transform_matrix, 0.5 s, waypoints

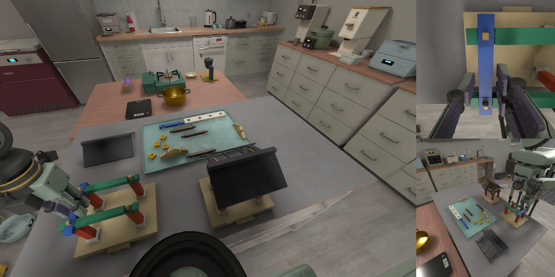R 472 257 945, 0 0 -100, -1 -100 0, 29. Base. Camera 234 -25 1333, 68 -21 -70, -30 -95 0
matrix: 1.000 -0.014 -0.003 0.472 -0.014 -1.000 0.000 0.257 -0.003 0.000 -1.000 0.945; gripper: 0.029
base: 0.000 0.000 0.000

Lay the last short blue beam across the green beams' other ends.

matrix: 0.999 -0.036 -0.002 0.487 -0.036 -0.999 0.000 0.248 -0.002 0.000 -1.000 0.989
